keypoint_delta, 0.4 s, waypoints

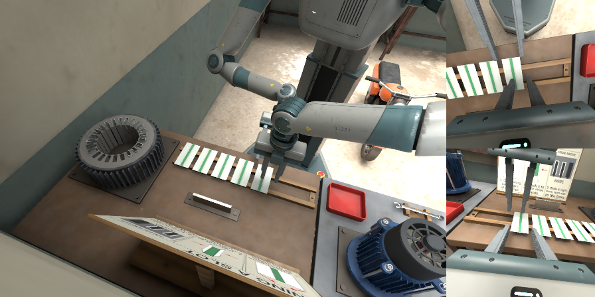R 171 634 471, -31 42 -85, -94 0 34, 60. L 164 610 388, 0 100 0, 94 0 -34, 32. Base. Camera 670, 2 77 63, 100 -2 0

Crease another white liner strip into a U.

R499503496501500500501500500 L503505505499500501499500500 B500500500
